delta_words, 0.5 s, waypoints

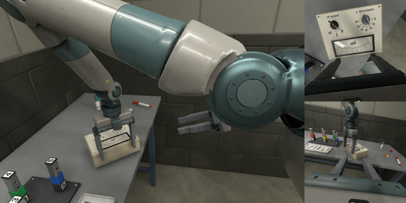R 97 415 618, -94 30 14, 14 0 99, 60. L -154 506 594, 1 100 -1, 86 -1 50, 120. Camera 567, -2 45 89, 100 4 0

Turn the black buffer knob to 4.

R left 1 down 1 away 2 tipaway 0 L left 55 away 95 tipleft 1 close 1
